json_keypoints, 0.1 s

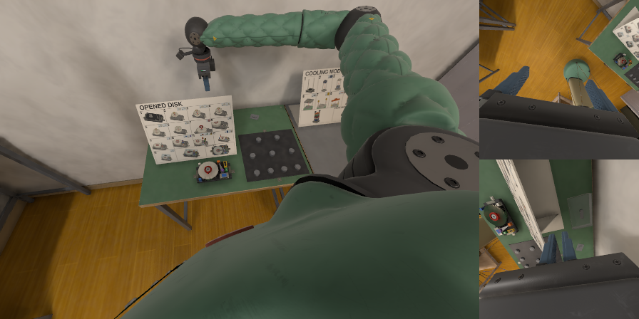R 778 -270 287, 0 0 -100, 92 -39 0, 13. L 548 499 642, 0 0 -100, 0 -100 0, 110. Base. Head -32 58. Camera 121 -34 770, 45 -28 -85, -52 -85 0
{"right": {"points": [778.4, -271.0, 407.1, 763.3, -264.1, 287.1, 793.4, -276.9, 287.0]}, "left": {"points": [548.5, 499.1, 762.2, 548.4, 434.0, 642.2, 548.3, 564.0, 642.1]}, "base": [0.0, 0.0, 0.000], "head": [-0.551, 1.008]}

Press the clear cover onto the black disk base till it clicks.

{"right": {"points": [806.5, -298.0, 369.6, 792.0, -291.6, 249.6, 821.7, -304.3, 249.7]}, "left": {"points": [548.7, 499.4, 761.9, 548.5, 434.3, 642.0, 548.4, 564.3, 641.8]}, "head": [-0.548, 1.007]}
